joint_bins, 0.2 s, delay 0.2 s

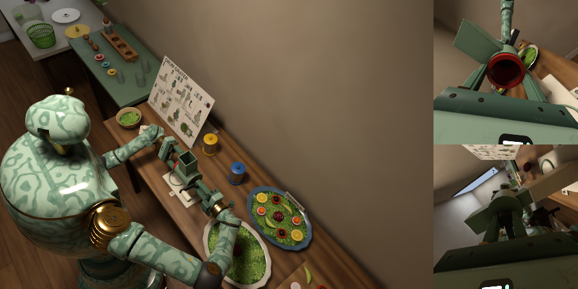R joints 69 61 -98 93 -15 69 141, 424 -169 183, -1 100 -1, -29 -1 -96, 27. L joints 16 -7 -6 97 113 -101 -106, 426 -36 181, 2 -100 0, -43 -1 -90, 77. Torso joints 345. Base. Camera 72 -656 1275, 40 45 -80, 79 -61 5

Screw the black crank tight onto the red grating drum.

127 128 128 128 129 127 128 31 128 128 128 128 128 128 128 143 128 128 128 128
